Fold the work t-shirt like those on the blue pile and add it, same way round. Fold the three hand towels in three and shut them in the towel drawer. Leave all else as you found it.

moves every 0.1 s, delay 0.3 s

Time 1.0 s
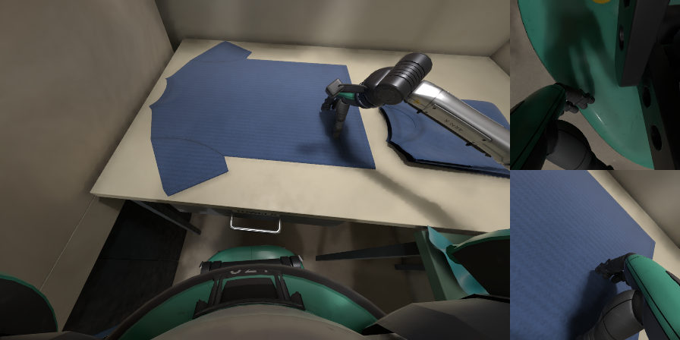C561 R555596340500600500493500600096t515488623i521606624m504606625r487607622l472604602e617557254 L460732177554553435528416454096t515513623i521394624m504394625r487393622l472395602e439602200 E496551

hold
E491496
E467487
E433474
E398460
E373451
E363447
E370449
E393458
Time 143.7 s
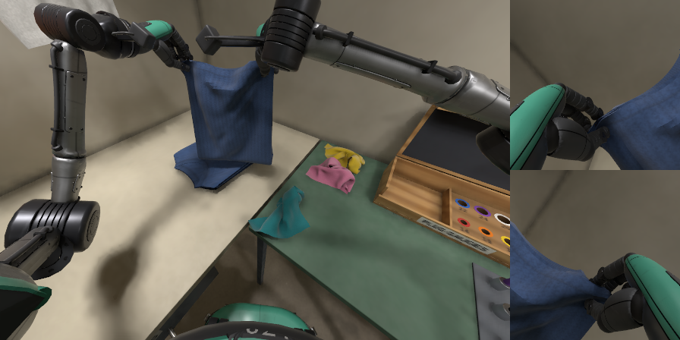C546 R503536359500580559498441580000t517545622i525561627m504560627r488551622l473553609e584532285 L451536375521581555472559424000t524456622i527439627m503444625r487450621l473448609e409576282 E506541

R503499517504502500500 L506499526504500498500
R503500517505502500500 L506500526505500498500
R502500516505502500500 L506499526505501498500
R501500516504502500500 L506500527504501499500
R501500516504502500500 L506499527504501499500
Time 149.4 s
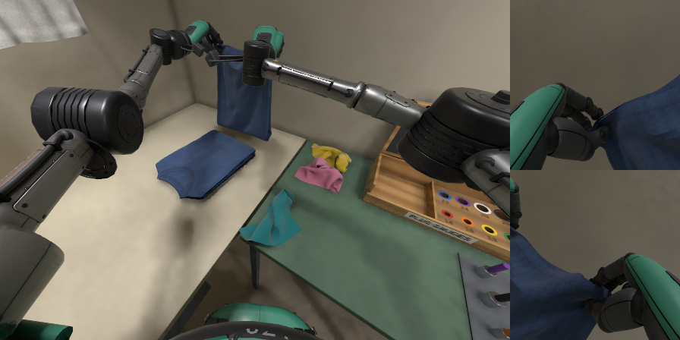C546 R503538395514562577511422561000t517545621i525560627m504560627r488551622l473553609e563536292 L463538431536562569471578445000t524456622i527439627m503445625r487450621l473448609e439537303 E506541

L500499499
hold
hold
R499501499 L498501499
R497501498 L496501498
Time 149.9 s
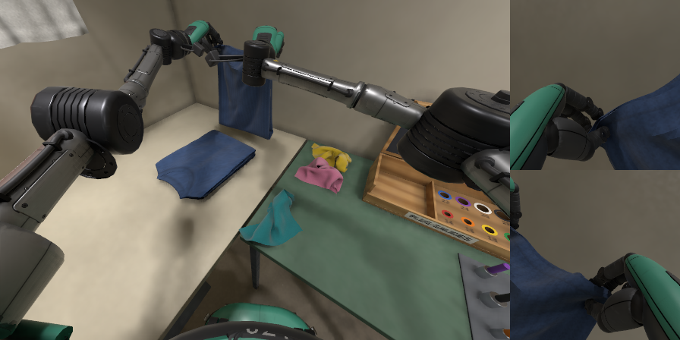C546 R503538395514563577511422562000t517545621i525560627m504560627r488551622l473553609e563536292 L463538431536562569471578445000t524456622i527439627m503445625r487450621l473448609e439536303 E506541

R493503497 L493502496500499500500
R490503495501499500500 L491503495
R489504494 L490505494501499499500
R489504494501499500500 L489504494501498499500
R490504495 L490504493
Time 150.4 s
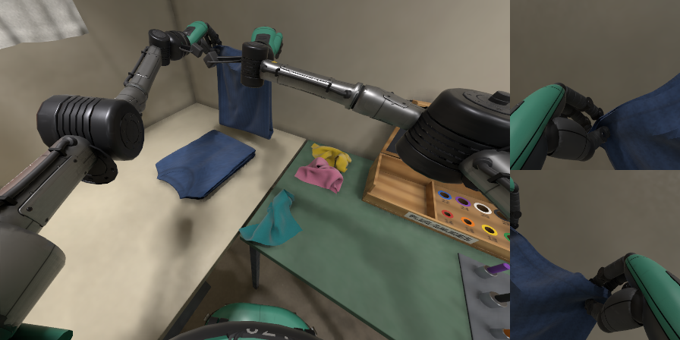C546 R502539395514563577511422562000t517545621i525560627m504560627r488551622l473553609e562536292 L461539431536562570471578445000t524456622i527439627m503445625r487450621l473448609e437541303 E506541

R490504495501499500500 L490503494501499500500
R490504495 L490504494501499500500
R489505494500499500500 L490504494
R489505494500499500500 L489504494500499500500
R490504495501499500500 L489504494501498499500
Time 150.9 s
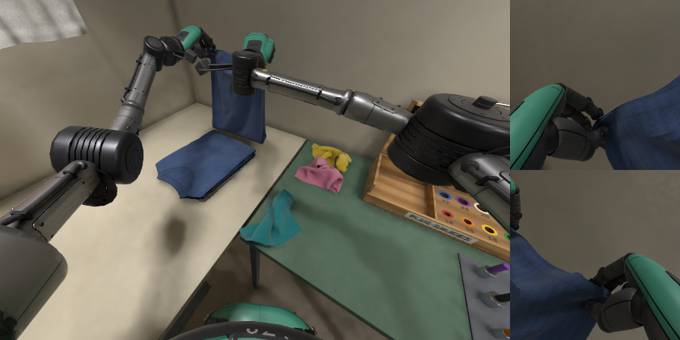C546 R497541392513561578510421560000t517545621i525560627m504560627r488551622l473553609e560538292 L456541428535561571473579445000t524456622i527439627m503445625r487450621l473448609e433552301 E506541

R492503496 L492504495
R494502496 L494502496
R496501497500499499500 L496500497
hold
R500499500500500500500
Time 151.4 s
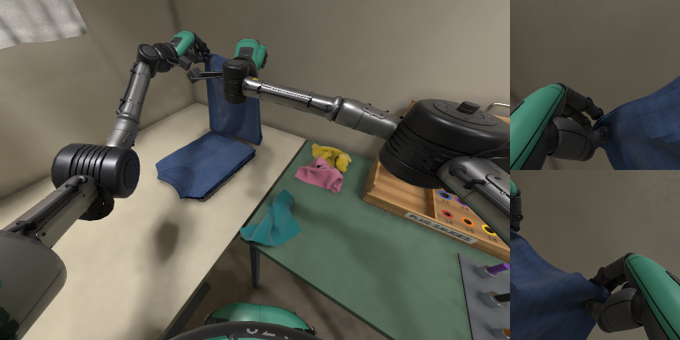C546 R491544390512561579509421560000t517545621i525560627m504560627r488551622l473553609e558539292 L451544425533560573475580445000t524456622i527439627m503445625r487450621l473448609e429559299 E506541

hold
hold
R500500499
hold
R500500499 L500498500
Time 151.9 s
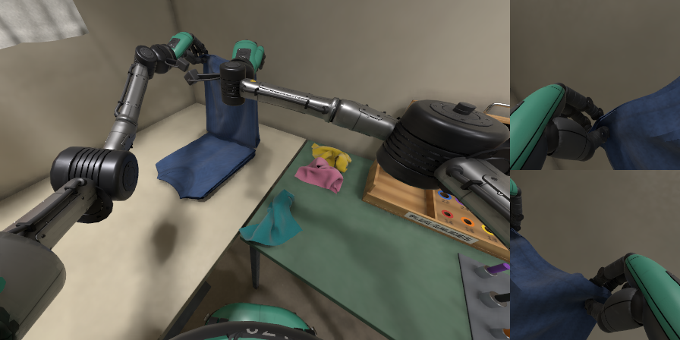C546 R490544389511561579509421560000t517545621i525560627m504560627r488551622l473553609e557539292 L450544425533560573475580445000t524456622i527439627m503445625r487450621l473448609e428560298 E506541

hold
hold
hold
hold
hold
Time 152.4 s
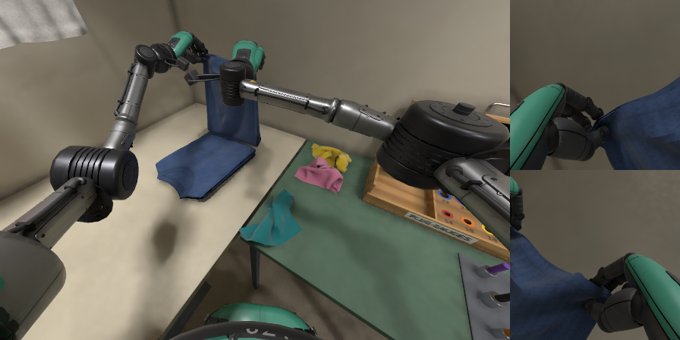C546 R490544389511561579509421560000t517545621i525560627m504560627r488551622l473553609e557540292 L450544425533560573475580445000t524456622i527439627m503445625r487450621l473448609e428559298 E506541

hold
hold
hold
hold
hold
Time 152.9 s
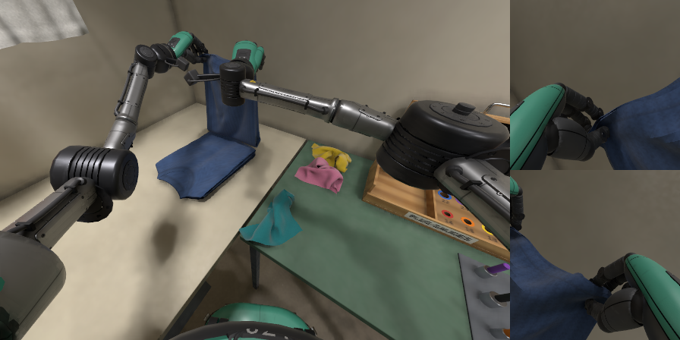C546 R490544389511561579509421560000t517545621i525560627m504560627r488551622l473553609e557540292 L450544425533560573475580445000t524456622i527439627m503445625r487450621l473448609e428559298 E506541

hold
hold
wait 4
Re501492500
Re501485500
Re500482500
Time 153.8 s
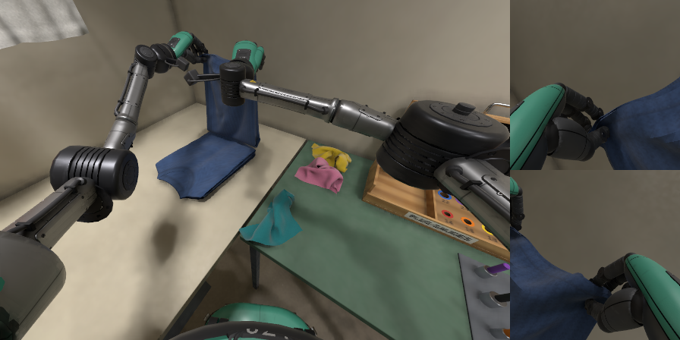C546 R490544389511561579509421560000t517545621i525560627m504560627r488551622l473553609e557540292 L450544425533560573475580445000t524456622i527439627m503445625r487450621l473448609e428559298 E506541

R498500500 L501500502
R496502500500501500500 L502502507500502500500
R493507499500503500500 L501506507500504500500
R492511496499504500500 L498510503499505501500
R491513493499503500500 L493513495499504501500
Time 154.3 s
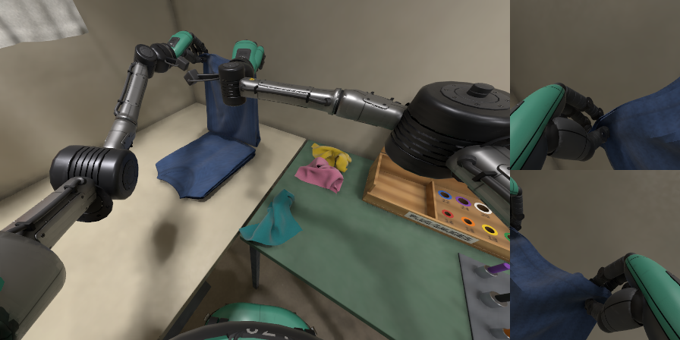C546 R490544389512560579509420560000t517545621i525560627m504560627r488551622l473553609e557534292 L450544425533560573475580445000t524456622i527439627m503445625r487450621l473448609e428559298 E506541

R492512490499502500500 L489512488499502501500
R491511487498501500500 L487510483498501501500
R490509485 L487509482498502501500
R489507484498500501500 L488508481498502501500
R490507484498501501500 L487507481498502501500
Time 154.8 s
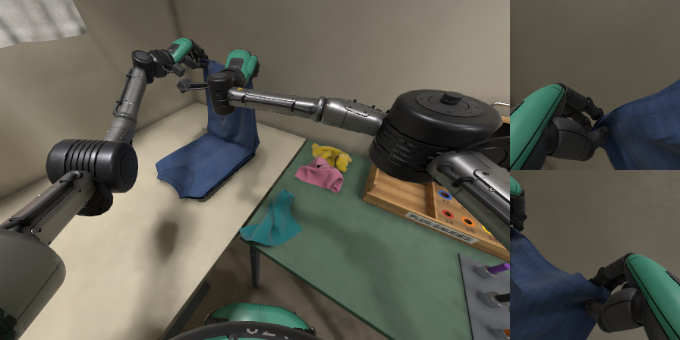C546 R486549387515562577512421560000t517545621i525560627m504560627r488551622l473553609e552537292 L448549425537562570471579446000t524456622i527439627m503445625r487450621l473448609e428558299 E506541

R489506484497501501500 L487506481498502501500
R488506484 L487505481498502501500
R488506483498501500500 L487506481498502501500
R489506483498501500500 L486506482498502501500
R489506483497500500500 L487507482498502501500
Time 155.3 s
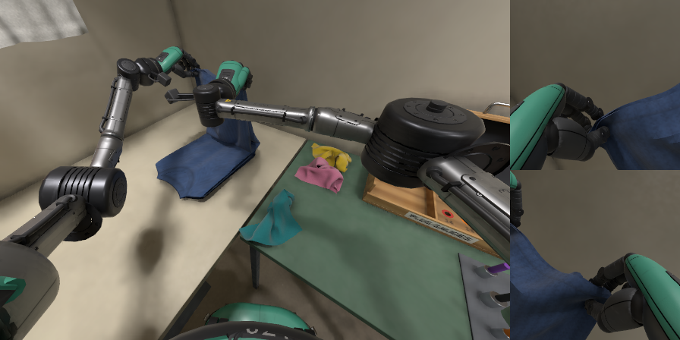C546 R481554379515565575513424563000t517545621i525560627m504560627r488551622l473553609e550539292 L441553415538565566468576444000t524456622i527439627m503445625r487450621l473448609e420568293 E506541

R489507484497500501500 L487508482497502501500
R490509485497501501500e493501499 L488509482497502501500e484507487
R490511485497501501500 L488510483497502502500
R489512485497500500500 L488512483498502502500
R490513485497500500500 L488512484498502501500
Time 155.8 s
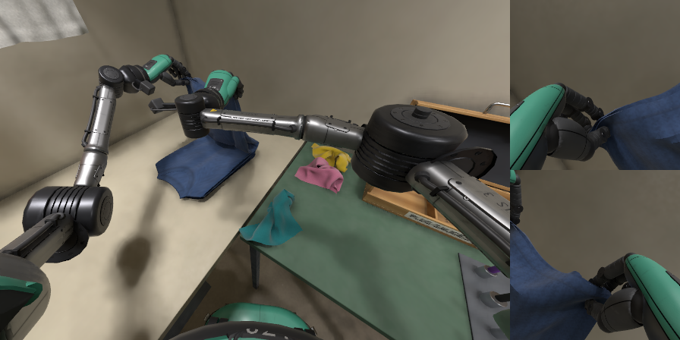C546 R475558371515568572514427567000t517545622i525560627m504560627r488551622l473553609e547541292 L435557406538568563465573442000t524456622i527439627m503445625r487450621l473448609e413574286 E506541

R491513486497500501500 L489514484497502501500
R491513487497500501500 L489513485497502502500
R491514487497500501500 L490514485
R490515487 L490515485498501501500
R490515486497500500500 L490515485497502501500
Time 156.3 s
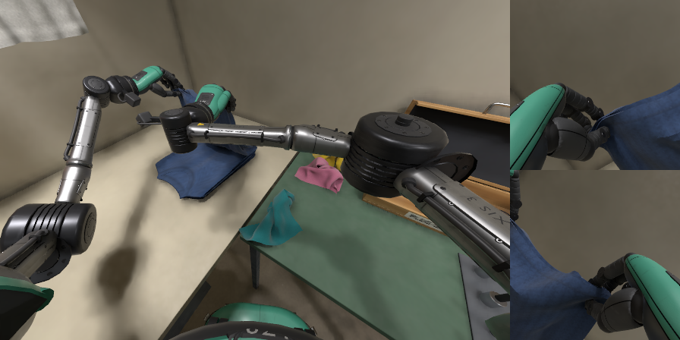C546 R470564363515572568515430570000t517545622i525560627m504560627r488551622l473553609e543543291 L429564397538571559461570440000t524456622i527439627m503445625r487450621l473448609e407578279 E506541

R491515486497500500500 L489515486497502502500l500501500
R492515487497500501500 L490515486497502502500r500501500
R491516487497500501500e493515496 L490516486497501502500t495474487
R491515487497500501500e493516495 L490516486497501502500
R491516487496499501500 L490515486497501502500
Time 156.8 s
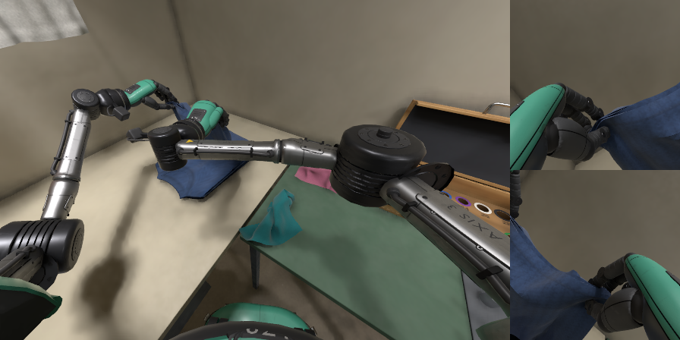C546 R465572356514575564516434573000t517545622i525560627m504560627r488551622l473553609e539548290 L423571390537575555457566438000t524456622i527439627m503445625r487450621l473448609e403581273 E506541

R491516488497499500500 L491515486497502502500
R491517487497499500500 L491516487497502502500
R491517488496500501500 L491517487497501502500
R492517488496500501500 L491517487497501502500
R491517488496500501500 L491517487497501502500
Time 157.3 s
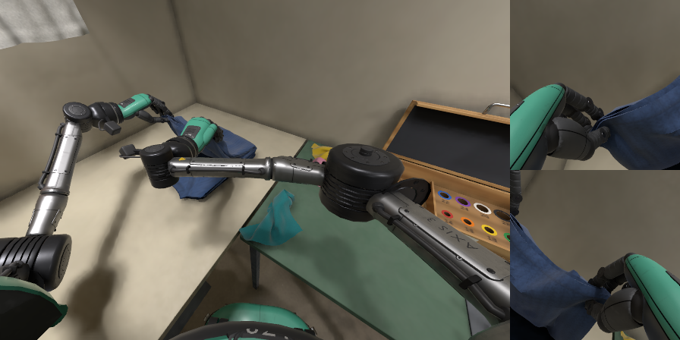C546 R461581350512579560516438577000t517545622i525560626m504560627r488551622l473553609e536554288 L418580382536579550454562436000t524456622i527439627m503445625r487451621l473449609e399584267 E506541

R492517488497499501500e493515494 L491517487497502502500
R492518488497499501500e494516493 L491518488497502503500
R492518488496499501500t502524488e493514493 L491518489497501502500
R492518489496500501500 L492518489497501502500
R492519489496500501500 L492519488496501502500
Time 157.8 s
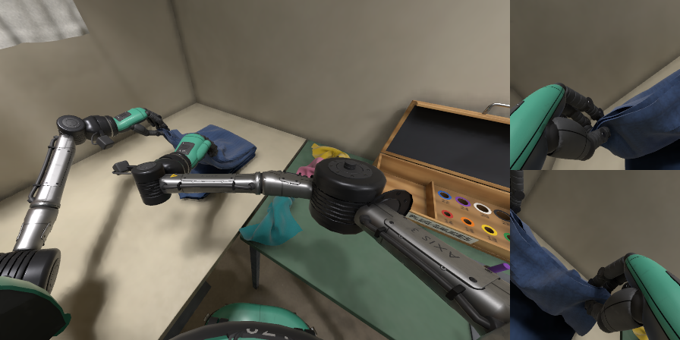C546 R456590343511583555517444581000t517544622i525560626m504560627r488551622l473553609e532560286 L413589376534582545450557434000t524456622i527439627m503445625r487451621l473449609e397586261 E506541

R492519489496500501500r500499500e493504496 L492519489496501503500
R492519490496500501500i495479491l500499500e493502497 L493520490496501503500
R493519491496500501500 L493520491496501503500
R493520491495499501500 L493520491496501503500
R493520491495499501500 L493519491497502503500
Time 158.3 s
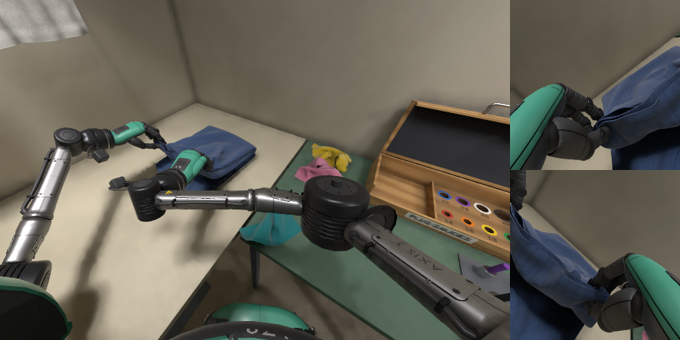C546 R452600337510586550517450585000t517544622i525560626m504560627r488551622l473553609e529565283 L409599370531586540447551432000t524456623i527439627m503445625r487451621l473449609e396587256 E506541

R494520491495500501500 L494520491497502503500
R495518492496500501500 L495517493497501503500i493524490
R496513494497500500500e495499497 L496513495497500502500
R497507497e496496499 L498507497498500501500m502509496
Re498497500 L499503498t495472486i489521492
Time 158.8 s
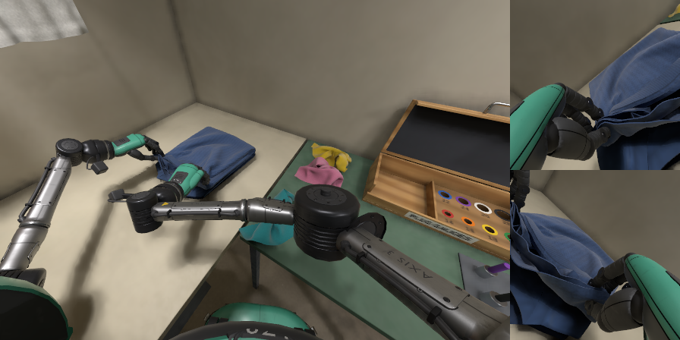C546 R448610333508590543517457588000t516544622i525560626m504560627r488550622l473552609e525568280 L405610365528590534443544431000t524457623i527439627m503445625r487451621l473449609e395587254 E506541

L500502499
Li491521491
R500500500 Li495524490
hold
hold
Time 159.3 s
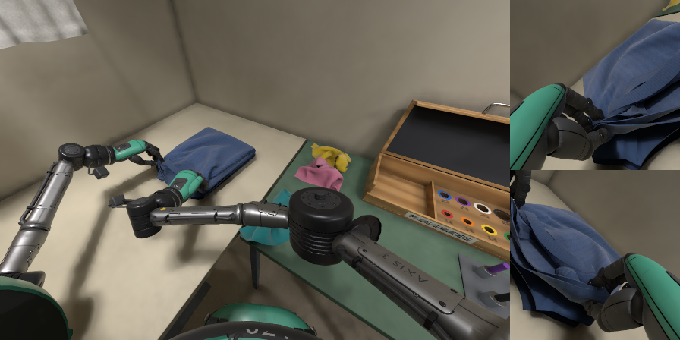C546 R447614331508591540517459589001t516544622i525560626m504559627r488550622l473552609e523568279 L404613363526591531442541430000t520456623i525440627m504446625r487451621l473449609e395588253 E506541

Lm500508496
R500500501
hold
hold
hold
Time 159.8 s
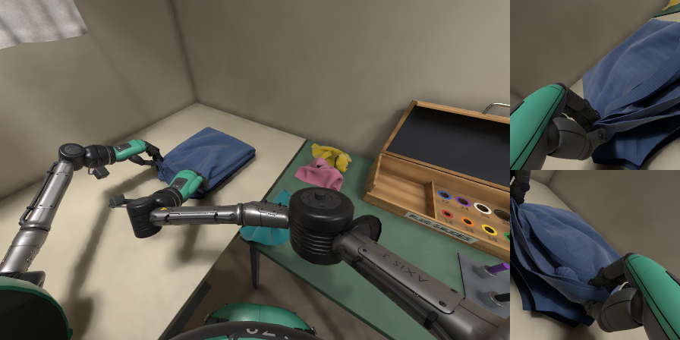C546 R447614331508591540517459590001t516544622i525560626m504559627r488550622l473552609e523568279 L404614363526591531442541430000t519456623i521439627m504447625r487451621l473449609e395588253 E506541

hold
R499501498497499501500t502524488i495479492l500501500 L499500499498500502500t500474486i499524490
R498502498494497501500t501515494i496485495m500491496r500503500l500503500e505505500 L498501498496500504500t499483492i499518493m501504497r500498500l500498500
R498502497492496501500t500497500i498496498m500499498r500507500l499509500 L498501497494500505500t497502499i500505497m501495500r500490501l499491500
R498501497493496502500t500492502i500498499m500499499r500507500e505506499 L498502497494500505500t496507501i501505498m500496500r500492500l500494500
R497500497493497502500t500486502i499505499m501506499r500507499l500508500 L498500497494500505500t496513501i501499498m500491501r500490500l499490500
R497501498493497501500t499492501i499502499m500502500r500505500l501504500 L498501497494500505500t497508501i500500499m500495501r500496500l500495500
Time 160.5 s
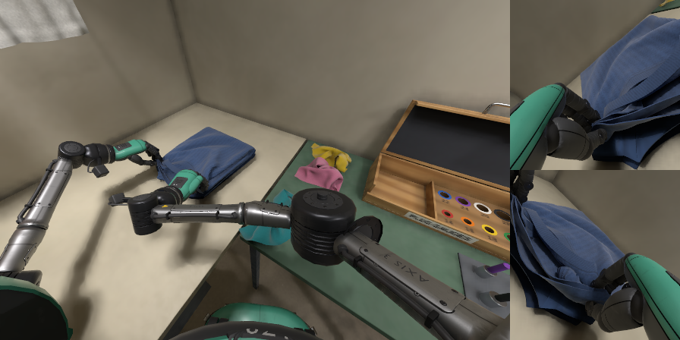C546 R446614331506593536516464592002t515543623i521560627m503559626r488552622l473554609e524569279 L403614363523593528440537429000t519456623i520439627m504446625r487450621l473448609e394587253 E506541

R498502498492496501500t500490500i500507499m501507499r500510500l501507500 L498501497494500505500t498511500i500494499m500492500r500492500l500491500
R498501498492496501500t500498500i500502500m500504500r500505500l500503500 L498501497494500505500t499503500i500497499m500498500r500496500l501496500
R498501498493497501500t500495500i500506501m500509500r500510500l500507500 L499501498494500505500t500505500i500491499m500493500r500492500l501492500
R497501498493497501500t500498500i500503500m500506500l500504500 L499501498495500505500t501501500i500494500m500497500r500496500l500496500
R497501498492496501500t500493500i500508500m500511500r500512500l500509500 L498501497495500505500t501507500i500489500m500491500r500492500l500492500
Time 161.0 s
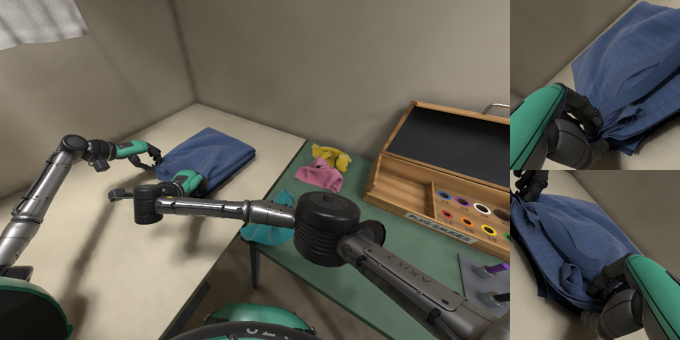C546 R445616329502597523510477597021t515528624i521564625m504565625r488563621l473566610e526571279 L402615361515597518438523425021t514472624i521436625m504436625r487437622l472435610e391583255 E506541

R497501497493496500500t500490500i500513499m500514499r500515500l500511500 L498501496495500504500t500510500i499486500m500486500r500490500l500489500
R496501494496495500500i500513499m500512499r500514500 L496501494496500503500i499487500m501486500
R494502491498494500500i501510500m500508500r500510500 L494502492i500491500m501489500
R492502490499493500500i501505500m500503500 L492501490i500496500
R491501489500493500500i501501500m500499500r500501500 L492501489i501500500m500498500
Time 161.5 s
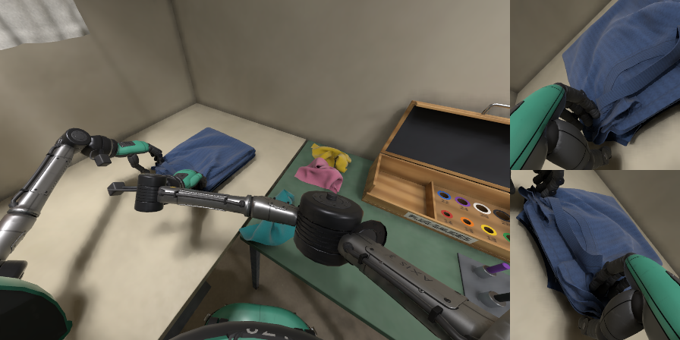C546 R443616327501599511504489599044t515519625i521576625m504580624r487579621l472578610e527571279 L401615359507599509436511424043t515480624i521421624m504423625r487425622l473422610e390580256 E506541

R491501489500493500500i500498500m500496500r501499500 L491501489i500503501m500501500
R491501489500493500500i500496501m500494501r501497500 L491501489i500505501m500503500
R492501489499493500500i500496501m500493501r501496500 L491501489i500506501m499505500
R492501489499493501500i500496500m500492501r500496500 L492500489i500505500m499505500
R492502488499492501500i500496500m501492500r500496500 L492500489
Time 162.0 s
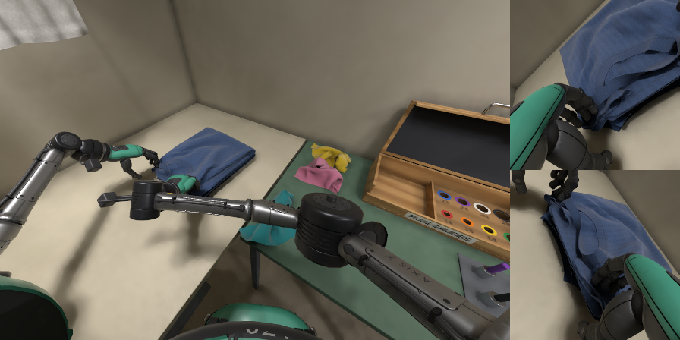C546 R440616322500599511492489599053t515516624i521583625m504585624r488585621l473580610e527572279 L397616354506599508436510423053t514484624i521416625m505416625r487422622l473420610e387580252 E506541

R491501488499492500500m501492500 L492499490i500502500m500502500
R492496490500491500500m500494499r500498501 L492496490
R493490491500490500500m500499500 L493490491
R495483492500488500500m500502500 L494483492
R495477492500486500500e508490509 L495477492
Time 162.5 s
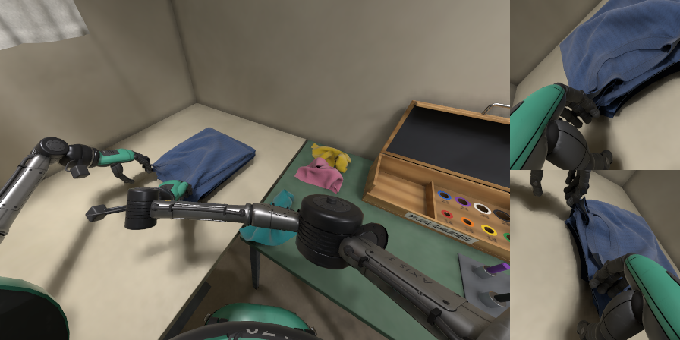C546 R435617316498599510479490597046t515516624i521578626m504576625r488579621l473580610e528573279 L393616348506599508436510424047t514484624i521422625m504422625r487422622l473420610e385579247 E506541

R495470494500485500500e509483513 L495471492
R496468495500485500500e509476515 L496469494e491487497
R498477497499490500500e507481510 L498478497
Re503491504
L500499499
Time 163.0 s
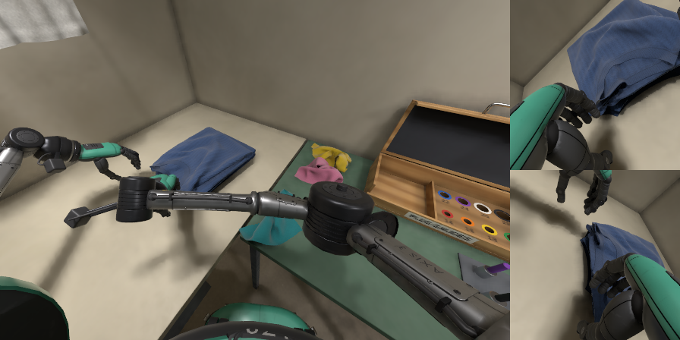C546 R432605312496599510457489590046t515516624i521577626m504577625r488578622l473580610e531568282 L389605344506599508436510423047t514484624i521422625m504422625r487422622l473420610e382576243 E506541

hold
R500500500
L500500500
hold
E508495
E530479
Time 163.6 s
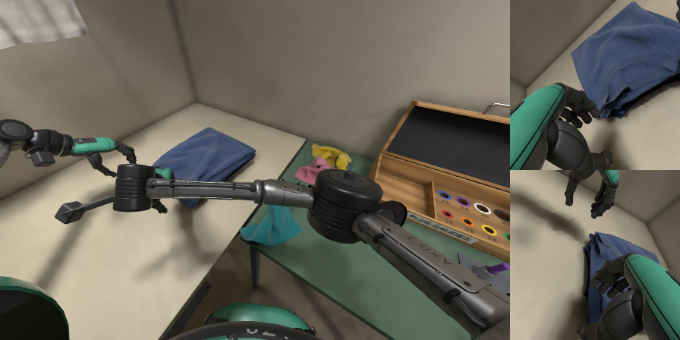C546 R432602311495600509452490587046t515516624i521577626m504577625r488578622l473580610e533563285 L389601344506599508436510424047t514484624i521422625m504422625r487422622l473420610e381574243 E506541

E564457
E598432
E624414
E636406
E633409
E613422
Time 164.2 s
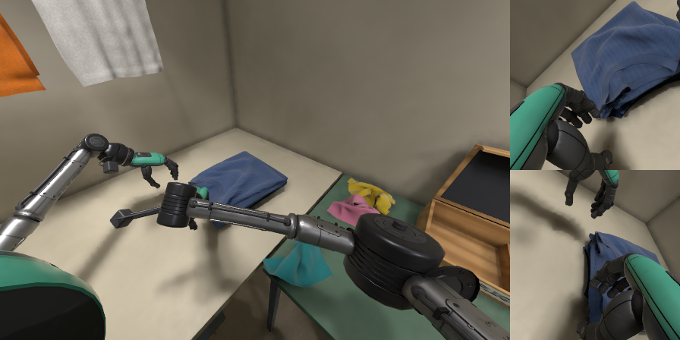C536 R457606325498600509476490597046t515516624i521577626m504577625r488578622l473580610e547568273 L423606367508600506419510443047t514484624i521422625m504422625r487422622l473420610e389578272 E521531

E580445
hold
hold
hold
hold
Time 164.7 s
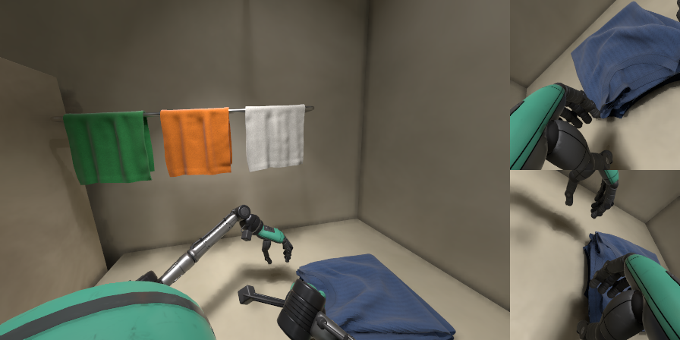C510 R519617332503600509534490593046t515516624i521577626m504577625r488578622l473580610e565579238 L516617385510600500401510498047t514484624i521422625m504422625r487422622l473420610e434589326 E555507

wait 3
R501500500 L502500500 B500500501
R504500499500501500500 L506500499500501500500 B500500504
R506499499 L507499499 B499500506
R504499499 L506499499500501500500 B499500505
R502499499501501500500 L503499499
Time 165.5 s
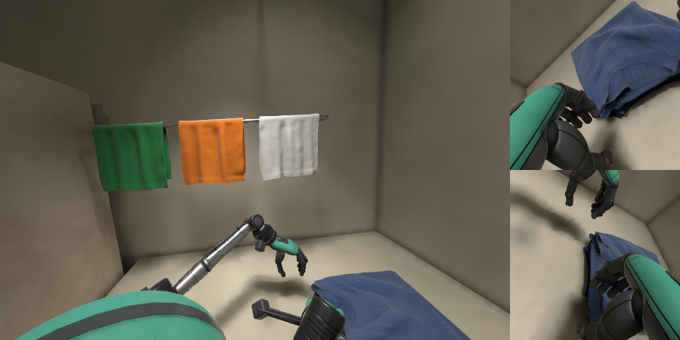C509 R524618331504600509538490592046t515516624i521577626m504577625r488578622l473580610e565580235 L523618385510600500401510503047t514484624i521422625m504422625r487422622l473420610e439590329 E557506

R502500499 L503499499 B500500502
R504500499500501500500 L505500499500501500500 B499501503
R505500499 L507500499 B499501505
R506499499500501500500 L509500499500501500500 B499500507
R507499498500502500500 L511500498500502500500 B499500509
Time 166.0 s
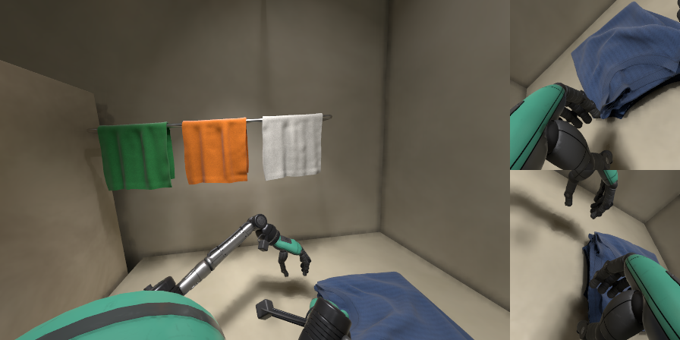C509 R526618331504599510540490591046t515516624i521577626m504577625r488578622l473580610e566580234 L525618384510600500401510504047t514484624i521422625m504422625r487422622l473420610e440590330 E557506

R510499497500503500500 L514499497 B498500510
R511500497 L515499497500502500500 B498501511
R512500497500502500500 L517500497500503500500 B497501513
R513500497500503500500 L518500496500503499500 B497501514
R514500496500504500500 L520500496500503499500 B497500515
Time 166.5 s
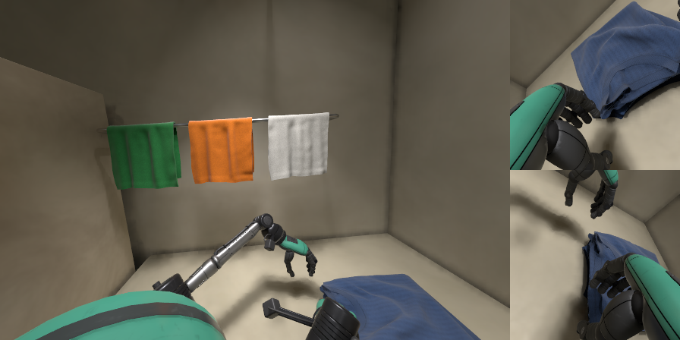C509 R530618330504599509543490590046t515516624i521577626m504577625r488578622l473580610e568580233 L531618383510600499401510507047t514484624i521422625m504422625r487422622l473420610e444590332 E557506

R515499495500503500500 L521499495500503500500 B497500516
R517499495500503500500 L523499494500504500500 B497501517
R517500495500504500500 L523499494500504500500 B497501518
R516500495500504500500 L523499495501503499500 B497501518
R516500494500504500500e509497493 L524500494501503499500 B496501519
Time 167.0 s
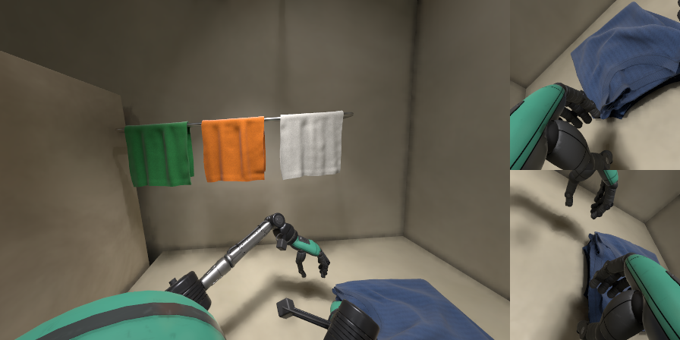C509 R537618328504599509547490588046t515516624i521577626m504577625r488578622l473580610e571581230 L541618381509600498401510512047t514484624i521422625m504422625r487422622l473420610e452590334 E557506

R517499493500503500500 L524499492500504500500 B496501519
R517499493500503499500 L523499492500504500500 B496500519
R516499494500504500500 L523499492500503500500 B497500518
R516500494500504500500 L523500493500503500500 B497501518
R515500494500503500500 L522500493500504500500 B497501517
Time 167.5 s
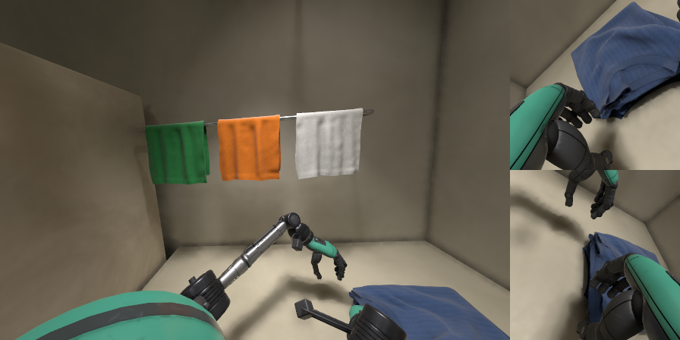C509 R546618325505599509553490584046t515516624i521577626m504577625r488578622l473580610e576580226 L553618378510600498402510519047t514484624i521422625m504422625r487422622l473420610e463591335 E557506

R514500494499503500500 L520500494 B497501516
R513499493500503500500 L519499492501503499500 B497501515
R513500493500503500500 L518499492501503499500 B497501515
R512500494500503500500 L516500493500503500500 B498500514
R510500496500503500500 L514499494500502500500 B498500512
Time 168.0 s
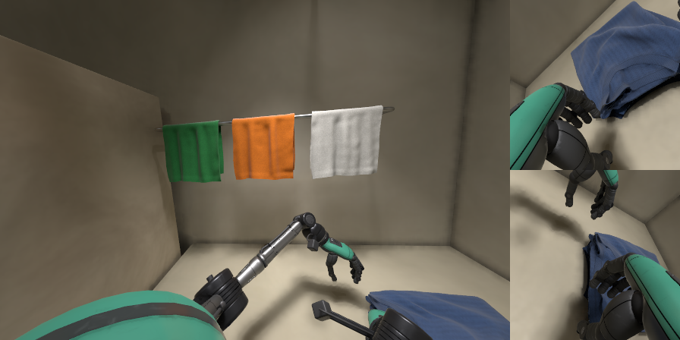C509 R554618322506600508558490581046t515516624i521577626m504577625r488578622l473580610e579581222 L564618374509600497403510524047t514484624i521422625m504422625r487422622l473419610e474591335 E557506

R509500496 L513500495500502500500 B498500510
R507500496500502500500 L511499496 B498501508
R505499497 L508499496500501500500 B499500507
R504499498 L506500497500501500500 B499500506
R503500498 L504500498
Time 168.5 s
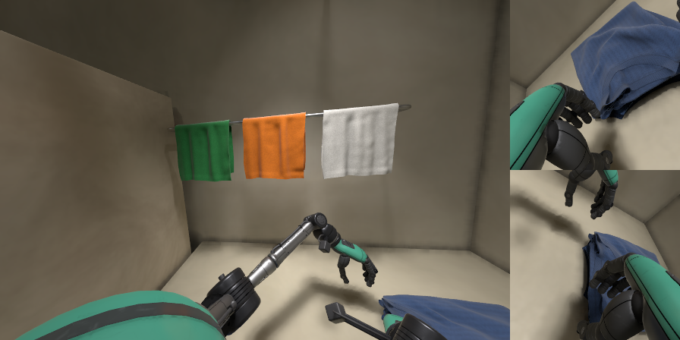C509 R559618319506599508561490578046t515516624i521577626m504577625r488578622l473580610e581581219 L572618371510600497405510529047t514484624i521422625m504422625r487422622l473420610e480590334 E557506

B500501502
R501500500
R500499500500501500500 L501500500500501500500
R501499500 B499500501
R502500498 L503499498
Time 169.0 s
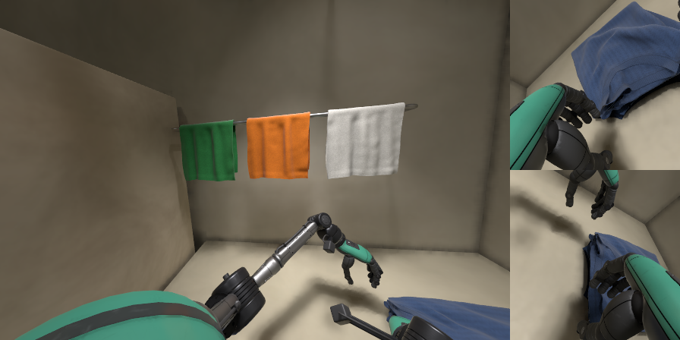C509 R561618318506599508562490578046t515516624i521577626m504577625r488578622l473580610e582581218 L574618370509600497405510530047t514484624i521422625m504422625r487422622l473420610e483589334 E557506

R502500498 L503499498 B499500503
R502499498 L504499498 B500500503
R503500499500501500500 L505500498500501500500 B499500504
R504500498 L506499497 B499500504
R504500497500501500500 L506499497500501500500 B499500505
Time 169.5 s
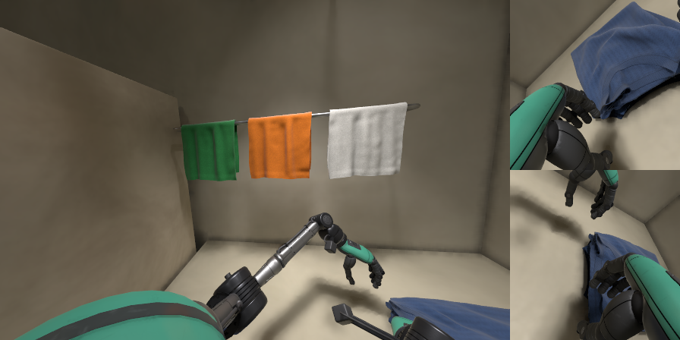C509 R562618318506599508563490577046t515516624i521577626m504577625r488578622l473580610e582581218 L576618370509600497405510531047t514484624i521422625m504422625r487422622l473420610e484589334 E557506

R504499497500501500500 L506499496500501500500 B499500506
R506500497 L507500496 B499500507
R506500497499502500500 L508500496500502499500 B499500507
R506499496 L509499496 B499500507
R506499496500502500500e504497497 L509500496500502500500 B499501507
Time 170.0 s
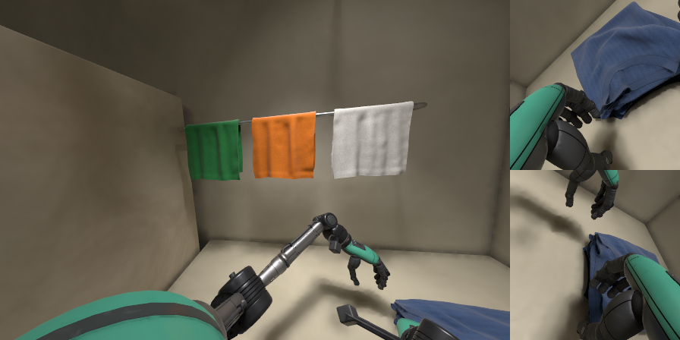C509 R564618317506599508564490576046t515516624i521577626m504577625r488578622l473580610e583582217 L579618368509600497406510532047t514484624i521422625m504422625r487422622l473419610e487589333 E557506

R507499496 L509499495 B499501508
R507500496500502500500 L510499495500501500500 B498500508
R507500496 L510500495500502500500 B498500509
R507499495500502500500 L510499494 B498501509
R499499500500500500500 L499499500500500500500
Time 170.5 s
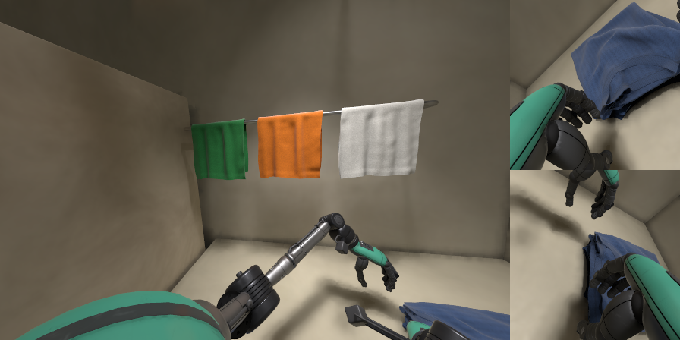C509 R567618315506600507566490574046t515516624i521577626m504577625r488578622l473580610e584581215 L583617366509599496407510535047t514484624i521422625m504422625r487422622l473419610e491587332 E557506

hold
hold
L500500500
hold
hold
hold
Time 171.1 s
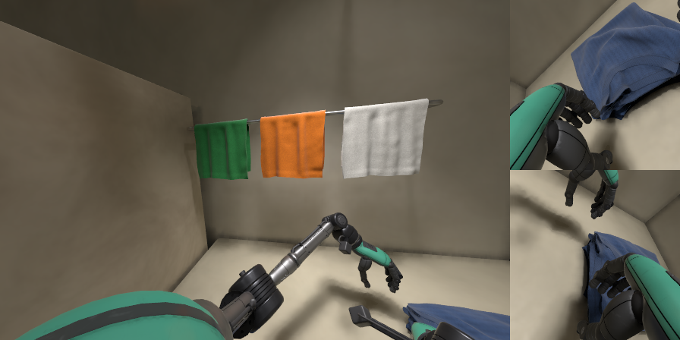C509 R568618314506600507567490573046t515516624i521577626m504577625r488578622l473580610e585581214 L585617365509599496407510536047t514484624i521422625m504422625r487422622l473419610e492587332 E557506

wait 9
E491506
E468519
E435539
E401559
E374576
E359585
E358585
E373576
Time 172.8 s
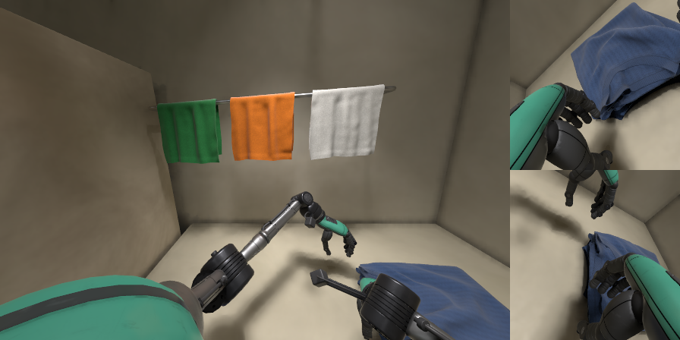C516 R549615326505600509551490586046t515516624i521577626m504577625r488578622l473580610e585577232 L555614379510599498402510516047t514484624i521422625m504422625r487422622l473419610e471584328 E546513

E400560
E437538
hold
hold
hold
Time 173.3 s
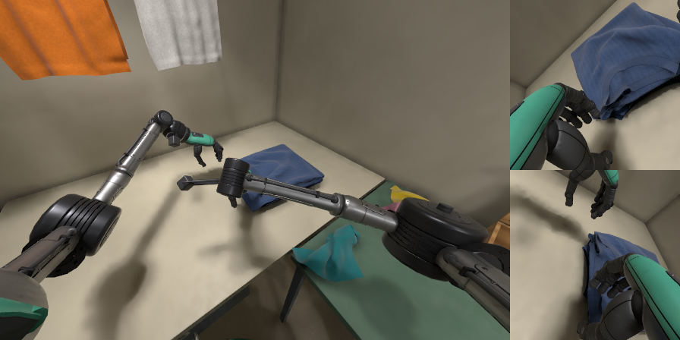C541 R474604336498600510485490598046t515516624i521577626m504577625r488578622l473580610e562566286 L445603381509599505414510451047t514484624i521422625m504422625r487422622l473419610e413573288 E506536

hold
hold
hold
R508495499500499500500
R519490498500497500500
R532486499500495500500
